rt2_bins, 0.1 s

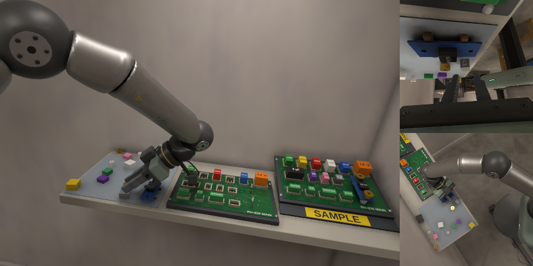R 520 14 44, -63 45 -63, -58 -81 0, 27. Base. Camera 323 -486 401, 61 70 -37, 77 -63 6

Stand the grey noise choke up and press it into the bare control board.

0 128 128 122 128 128 128 193 128 128 128
